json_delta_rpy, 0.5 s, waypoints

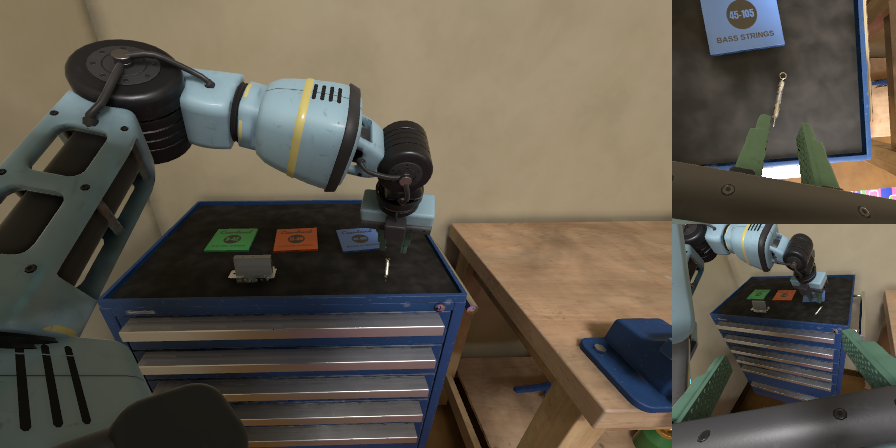R 321 -73 293, 35 88 -32, 94 -35 5, 110. L 590 302 88, 37 21 -90, 50 -86 0, 28. Camera 183 63 373, 64 61 -46, 69 -72 0

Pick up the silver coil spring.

{"right": {"position": {"x": 0.0, "y": -0.1, "z": 0.1}}, "left": {"position": {"x": 12.0, "y": 16.6, "z": -72.9}, "rotation": {"roll": 0.0, "pitch": 0.0, "yaw": 1.2}}}
